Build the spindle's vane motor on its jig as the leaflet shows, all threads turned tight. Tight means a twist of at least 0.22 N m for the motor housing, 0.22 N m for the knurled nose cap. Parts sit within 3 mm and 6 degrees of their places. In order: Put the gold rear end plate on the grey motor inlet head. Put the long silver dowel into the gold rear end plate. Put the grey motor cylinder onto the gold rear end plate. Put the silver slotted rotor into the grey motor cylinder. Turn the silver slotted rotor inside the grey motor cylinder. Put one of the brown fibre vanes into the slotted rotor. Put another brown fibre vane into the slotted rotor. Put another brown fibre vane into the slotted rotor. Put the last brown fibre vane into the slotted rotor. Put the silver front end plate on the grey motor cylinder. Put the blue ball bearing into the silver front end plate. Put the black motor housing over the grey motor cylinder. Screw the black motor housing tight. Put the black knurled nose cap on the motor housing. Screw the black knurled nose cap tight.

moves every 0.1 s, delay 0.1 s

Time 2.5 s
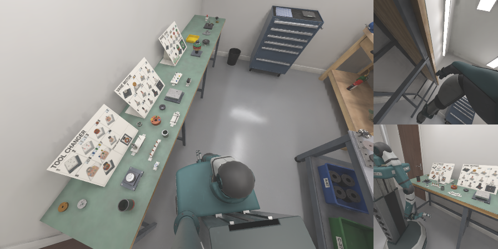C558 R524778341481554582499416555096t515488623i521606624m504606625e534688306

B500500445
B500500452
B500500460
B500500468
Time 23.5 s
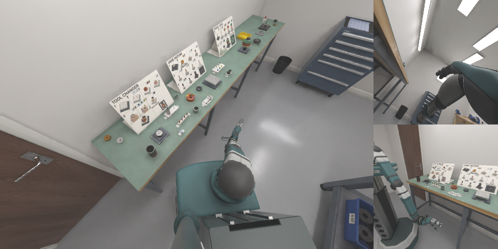C558 R618747405544537582527408528096t515488623i521606624m504606625e568677315

R508492503501501499500
R509490505502501499500
R508490505502501499500
R506491505502501499500
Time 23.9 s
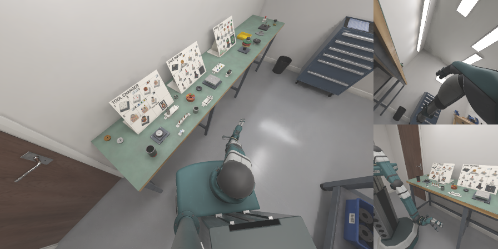C558 R621744406545535582527407526096t515488623i521606624m504606625e569677315

R506490506
R500500500500500500500
hold
hold
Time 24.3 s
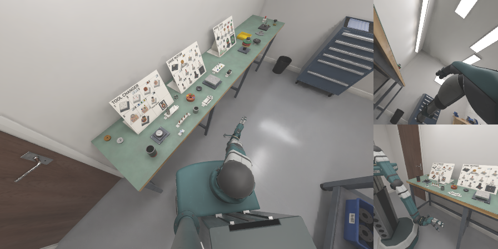C558 R622743407545534582526407525096t515488623i521606624m504606625e569676316

hold
hold
hold
B498500504
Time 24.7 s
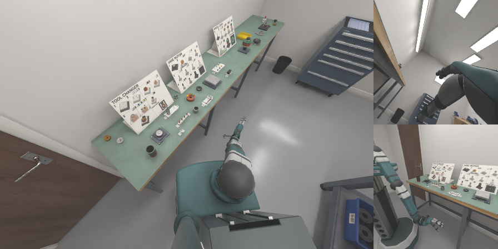C558 R622743407545534582526407525096t515488623i521606624m504606625e569676316

B494500513
B492500518
B494500513
hold
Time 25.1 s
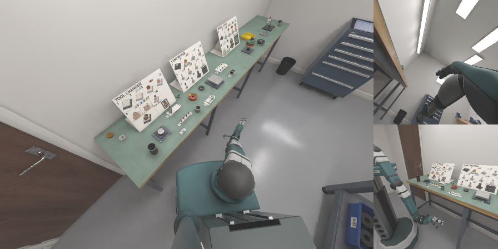C558 R622742407545534582526407525096t515488623i521606624m504606625e569676316

hold
hold
hold
hold
